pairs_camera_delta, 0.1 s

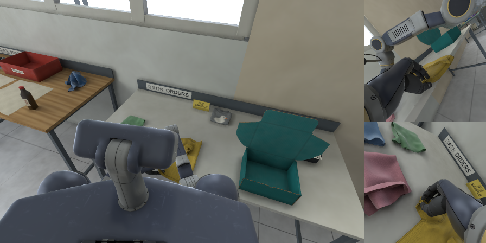R -112 137 1211, -4 75 66, -29 -64 71, 5, tips 15 39 123, 21 58 125, 4 60 125, -13 56 121, -27 58 109. L -118 281 1047, 59 45 67, -74 63 22, 7, tips 17 -35 125, 21 -58 125, 4 -56 125, -13 -55 122, -27 -58 109. Base. Camera 923, 4 -75 -66

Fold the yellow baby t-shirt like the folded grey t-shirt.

R: position x=+0 y=+1 z=+1 rotation rx=-0.1 ry=+0.0 rz=+0.0 grip=-4 thumb thumb_x=+1 thumb_y=+2 thumb_z=-1 index index_x=+0 index_y=-2 index_z=-1 middle middle_x=+0 middle_y=-1 middle_z=+0 ring ring_x=+0 ring_y=-1 ring_z=+0 little little_x=+0 little_y=-1 little_z=+0 | L: position x=-1 y=+1 z=+1 rotation rx=+0.1 ry=+0.1 rz=+0.0 grip=-7 thumb thumb_x=-2 thumb_y=-8 thumb_z=-1 index index_x=+0 index_y=+4 index_z=+0 middle middle_x=+0 middle_y=+5 middle_z=+0 ring ring_x=+0 ring_y=+6 ring_z=-1 little little_x=+0 little_y=+5 little_z=+0 | base forward=+0 left=+0 turn_left=+0.0
